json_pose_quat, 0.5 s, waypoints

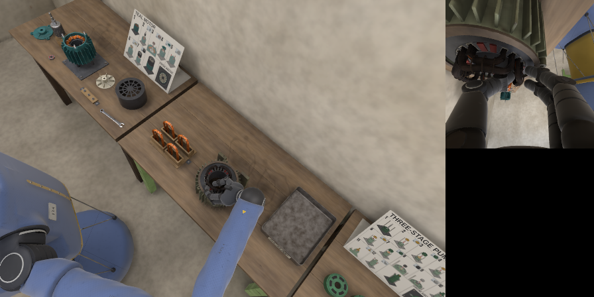R 768 -206 152, -31 66 -69, -91 -42 0, 19, tips 0 -22 177, 15 20 178, -15 20 178. Base. Camera 515 -570 1360, 28 38 -88, 88 -46 8
{"arm": {"position": [0.768, -0.206, 0.152], "rotation": [0.213, -0.773, 0.495, 0.334], "gripper": 0.019, "thumb": [0.000, -0.022, 0.177], "index": [0.015, 0.020, 0.178], "middle": [-0.015, 0.020, 0.178]}, "base": [0.000, 0.000, 0.000]}

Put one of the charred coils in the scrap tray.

{"arm": {"position": [0.768, -0.207, 0.151], "gripper": 0.000, "thumb": [0.000, -0.015, 0.176], "index": [0.015, 0.010, 0.178], "middle": [-0.015, 0.012, 0.178]}}
